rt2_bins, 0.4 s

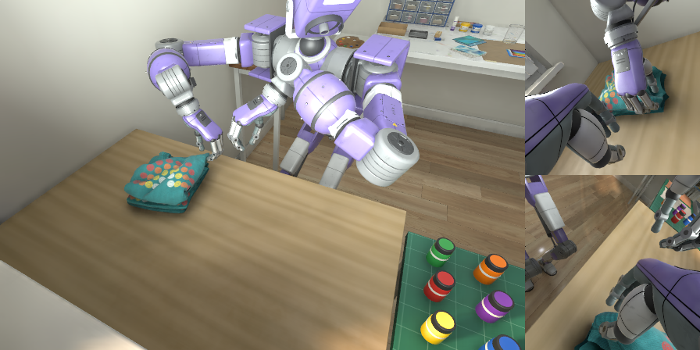R 438 -147 860, 5 -20 -98, -24 95 -21, 25, tips 15 27 124, 21 67 125, 4 67 125, -13 67 122. L 410 -16 934, 9 -6 -99, -83 55 -10, 20, tips 15 -29 124, 21 -64 125, 4 -65 125, -13 -65 121. Base. Camera 897 420 1404, -58 -45 -67, -61 79 -1

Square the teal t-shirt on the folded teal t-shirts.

0 126 128 136 130 128 128 189 128 128 128 128 128 128 128 128 128 128 128 128 128 128 128 128 128 128 202 128 128 128 128 128 128 128 128 128 128 128 128 128 128 128
